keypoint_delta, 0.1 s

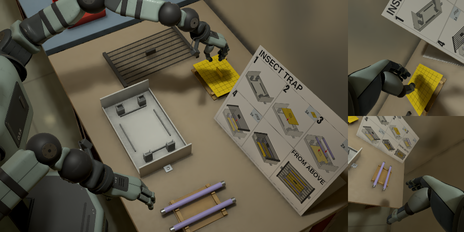R -104 956 448, 0 100 0, 100 0 -1, 81, tips 13 -10 103, 18 89 104, 3 90 105, -11 90 102. L 135 1054 990, -1 100 0, -97 -1 -25, 20, tips 13 -26 103, 18 -56 104, 4 -61 104, -10 -62 102. Base. Camera 1204, 0 81 58, 100 0 0

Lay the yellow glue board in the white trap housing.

R500500500 L523532524491500494513499505t500509501i500495501m500498501r500500500 B500500500
